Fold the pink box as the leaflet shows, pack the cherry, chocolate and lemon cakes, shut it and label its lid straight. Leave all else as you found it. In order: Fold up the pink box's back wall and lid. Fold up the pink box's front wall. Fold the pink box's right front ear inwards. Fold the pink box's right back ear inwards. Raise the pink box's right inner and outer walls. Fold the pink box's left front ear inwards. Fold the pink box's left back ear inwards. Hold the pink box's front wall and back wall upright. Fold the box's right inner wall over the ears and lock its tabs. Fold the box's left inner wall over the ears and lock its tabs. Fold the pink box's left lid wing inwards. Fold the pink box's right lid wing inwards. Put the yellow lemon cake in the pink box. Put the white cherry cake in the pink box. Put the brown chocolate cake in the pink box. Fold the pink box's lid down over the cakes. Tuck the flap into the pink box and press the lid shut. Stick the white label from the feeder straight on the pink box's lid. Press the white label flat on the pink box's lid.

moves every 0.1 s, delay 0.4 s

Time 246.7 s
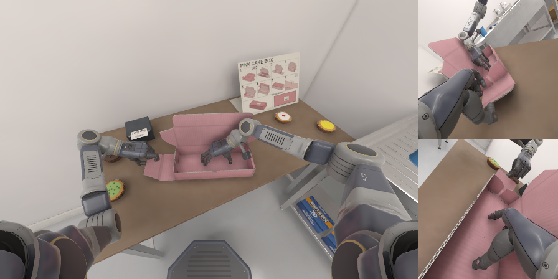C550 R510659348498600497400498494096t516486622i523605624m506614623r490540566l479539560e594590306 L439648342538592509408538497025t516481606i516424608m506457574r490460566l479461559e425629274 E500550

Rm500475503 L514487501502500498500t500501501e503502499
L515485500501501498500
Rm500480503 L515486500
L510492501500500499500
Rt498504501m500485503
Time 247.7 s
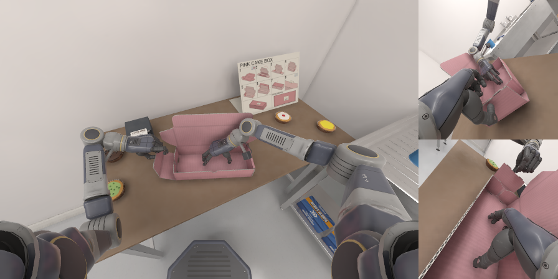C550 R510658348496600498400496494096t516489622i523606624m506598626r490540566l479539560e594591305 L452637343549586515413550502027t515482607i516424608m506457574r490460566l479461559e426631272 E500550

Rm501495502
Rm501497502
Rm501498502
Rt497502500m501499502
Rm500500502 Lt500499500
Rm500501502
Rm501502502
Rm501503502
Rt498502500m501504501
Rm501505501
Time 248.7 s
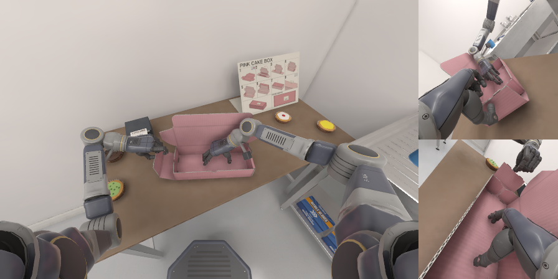C550 R510658348496600498400496495096t516491623i523606624m506601626r490540566l479539560e594591305 L452637343549586515413550502027t516482606i516424608m506457574r490460566l479461559e425631272 E500550

Rm501506501
Rt498501501m501506501
Rm500507501
Rm500508501
Rt498500499m500509501 Lt499500500
Rm501510500
hold
Rm501511500
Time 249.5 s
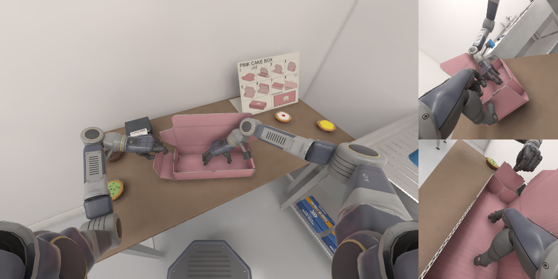C550 R510658348497600498400497495096t516492624i523606624m506602626r490540566l479539560e594590305 L452637343549586515413550502026t516482606i516424608m506457574r490460566l479461559e425631272 E500550

hold
Rm500512500
hold
Rm500513499
Rt498499500
Rm500512498 Lt500501500
hold
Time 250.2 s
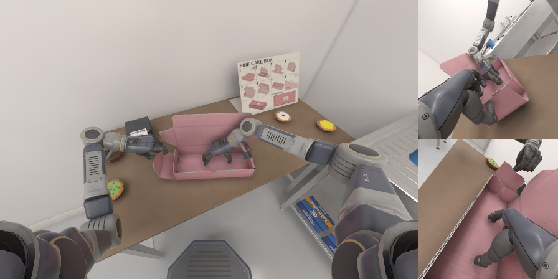C550 R511658348497600498400497495096t515493623i523606624m506603626r490540566l479539560e594590305 L452637343549586515413550502027t516482606i516424608m506457574r490460566l479461559e425631272 E500550

Rm501502500
Rm501499501 Lt501500500
Rm501495502 L503499500
Rt499502501m500493503 L512495500t501499500
Rm500490503 L522490500t500499500
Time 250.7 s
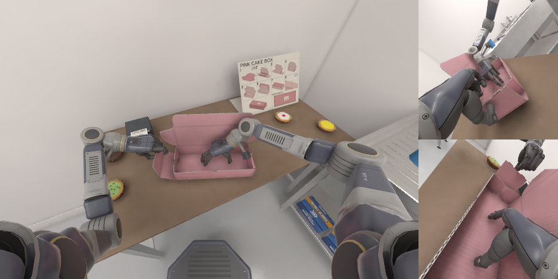C550 R510658348499600497400499495096t515491623i523606624m506616623r490540566l479539560e594590306 L452637343549586515413550502028t516483607i516424608m506457574r490460566l479461559e426631272 E500550

Rm500489504 L526489501
Ri501501500m500487504 L527490501t500499500
Rm501485504 L528492501
Rt500503500m501484504 L528494502
Rt500503500m501482504 L529497502
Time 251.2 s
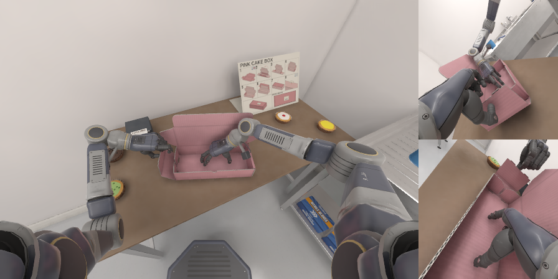C550 R510658348499600497400499495096t515490623i523605624m506616623r490540566l479539560e594590306 L458634343549586515413550502027t516483607i516424608m506457574r490460566l479461559e427631272 E500550

Rm500481504 L529500502
Rt500504501i499501500m500479504 L528505501t500499499
Rm500477504 L526510501
Rm500476504 L523516501
Rm500474503 L519521502
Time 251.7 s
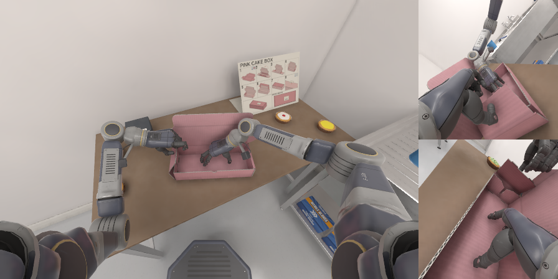C550 R510658348499600497400499494096t515489622i524605624m506615623r490540566l479539560e594590306 L474630343549586515413550502027t516482607i516424608m506457575r490460566l479461559e431632273 E500550

Rm501473503 L514525501t500501500
Rm501473503 L509525500
Rt500505501m500474503 L505517500
L500504501t500501501
Rm499478503 L492484500
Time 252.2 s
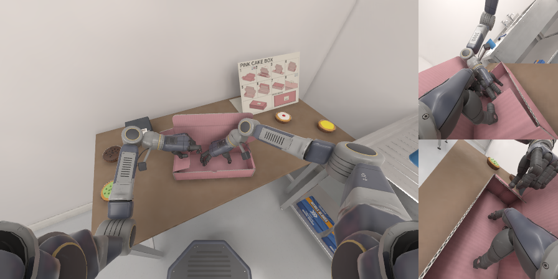C550 R510658348498600497400498494096t515488622i523606624m506612624r490540566l479539560e594590306 L486638344549586515413550502026t516481606i516424608m506457575r490460566l479461559e435634271 E500550

L483469500
Rm499481503 L472471499
Rm499483503 L464480498
Rm499485503 L459491498
Rm499487503 L458499498499499500500e485496501
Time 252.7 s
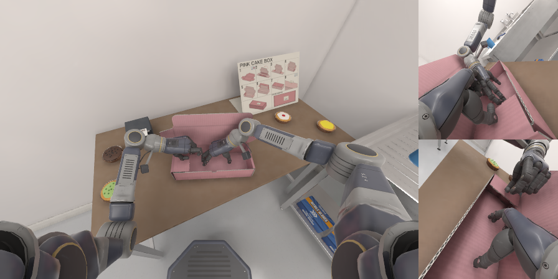C550 R510658348497600497400497494096t515489622i523606624m507603625r490540566l479539560e594590306 L484638344549586515413550502027t516482607i516424608m506457575r490460566l479461559e436634270 E500550

Rm499489503 L460504497496494501500
Rm499490503 L462506497493489502500
Rm499492503 L465506496491486502500
Rm499493503 L467506496490485503500
Rm499494503 L467507496490484503500
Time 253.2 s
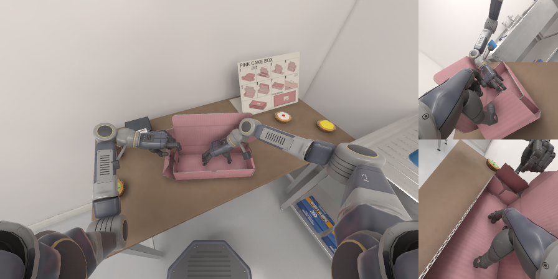C550 R510658348496600497400496494096t515489622i523606624m507600625r490540566l479539560e594591305 L463631343549586515413550500027t516482607i516424608m506457575r490460566l479461559e429632272 E500550

Rm499495503 L467507497490484503500
Rt500503501m499496503 L467507497490484503500
Rm499497503 L470506497491486502500
Rm499498503 L482504498494491501500
Rm499499503 L494502500
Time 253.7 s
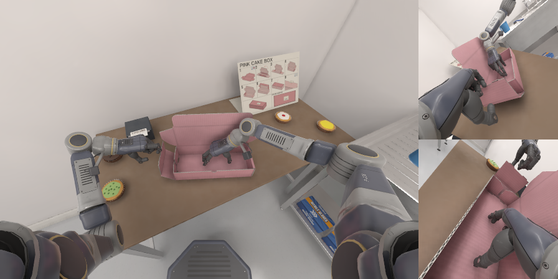C550 R510658348496600497400496494096t515490623i523606624m507601626r490540566l479539560e594591305 L443635340541590513416543467027t516482607i516424608m506457575r490460566l479461559e427633267 E500550

Rm498500502
Rt500501500m498501502
Rt500501500m498502502
Rm498503502
Rm498504501
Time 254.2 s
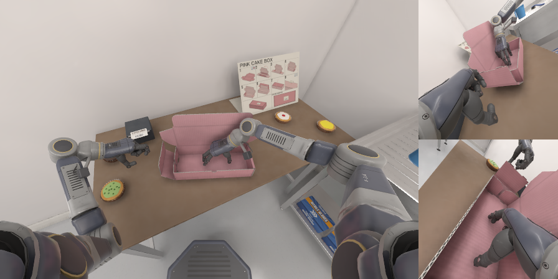C550 R510658348496600498400496494096t515491623i523606624m507601626r490540566l479539560e594591305 L433637339537592509423537448027t516482607i516424608m506457575r490460566l479461559e426633266 E500550

Rm498505501 L499501501
hold
Rt501500500m498506501
Rm498507500
Rt501500500
Rm498508500
Rm498509500
hold
Rt502500500m498510500
hold
Rm498511500
hold
Rm498512499
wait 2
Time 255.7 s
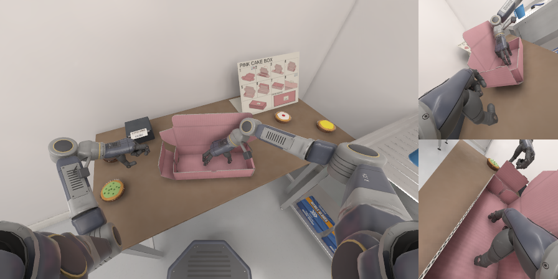C550 R511658348497600497400497494096t515493623i523606624m507604625r490540566l479539560e594590305 L432638339537592509422536449027t516482607i516424608m506457575r490460566l479461559e426633266 E500550

hold
Rm499502501
Rt502501501m500499502
Rm500495502
Rm501492503
Rm501490503
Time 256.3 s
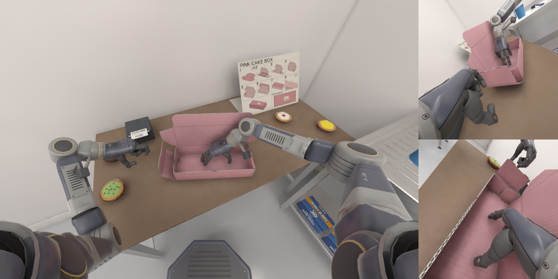C550 R510658348499600497400499494096t516491623i523606624m505615624r490540566l479539560e594590306 L433638339537592509422537449027t516482607i516424608m506457575r490460566l479461559e426633265 E500550

Rm501488503
Rm501486503
Rm501485503
Rm501483504
Ri501500500m502482504
Rm502480504
Rm502478504
Rt501504500m502477504
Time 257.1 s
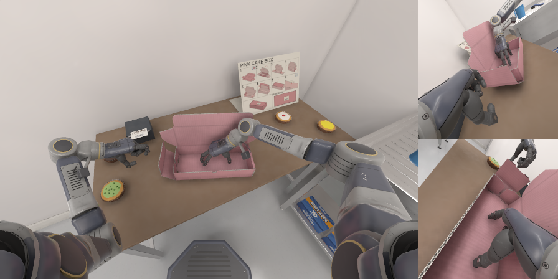C550 R510658348499600497400499494096t516489623i524606624m505615623r490540566l479539560e594590306 L433638339537592509422537449027t516482607i516424608m506457575r490460566l479461559e426633265 E500550

Rm501475504
Rt500504501m501474504
Rm501474503
Rm501475503
Rm501477503
hold
Rt500504501
Rm500484503
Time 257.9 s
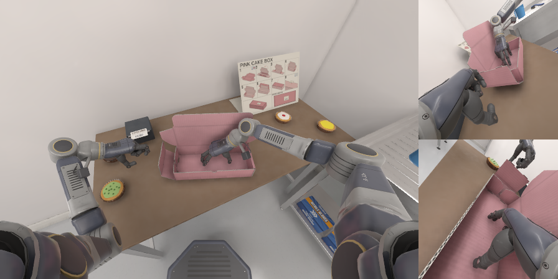C550 R510658348497600498400497494096t516488622i524606624m506608624r490540566l479539560e594590306 L433638339537592509422537449027t516482607i516424608m506457575r490460566l479461559e426633265 E500550

Rm500486503
Rm500489503
Rt499503500m501492503
Rm501494503
Rm501495503
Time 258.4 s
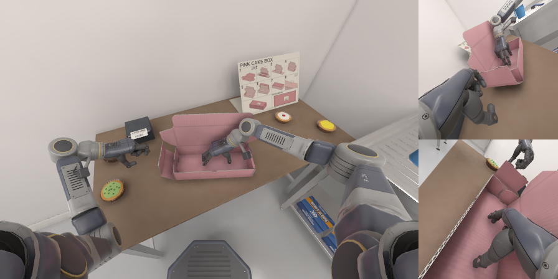C550 R510658348496600498400496495096t516489623i524606624m507600625r490540566l479539560e594591305 L433638339537592509422537449027t516482607i516424608m506457575r490460566l479461559e426633265 E500550

Rt498504501m501496504
Rm501498503
Rm501499503
Rm501500503
Rm501502503
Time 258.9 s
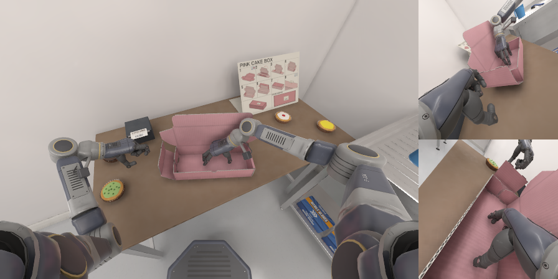C550 R510658348496600498400496495096t516490622i524606624m506599626r490540566l479539560e594591305 L433638339537592509422537449027t516482607i516424608m506457575r490460566l479461559e426633265 E500550

Rt498502500m501503502
Rm501504502
Rm501505501
Rm501506501
Rm501507500
Rt498500500m501508500
